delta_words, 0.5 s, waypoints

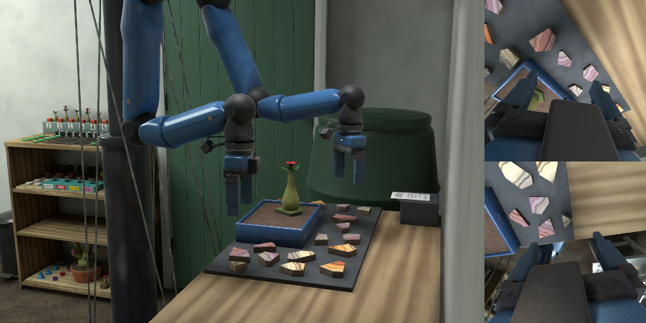R -10 371 1284, -1 100 0, -30 -1 -95, 94. L 298 374 1564, -1 100 -1, 35 0 -94, 94. Base. Camera 546, 0 20 98, 100 1 0

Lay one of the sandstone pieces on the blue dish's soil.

R left 8 up 1 near 3 tipright 1 L left 7 up 4 near 3 tipright 1 B497498499
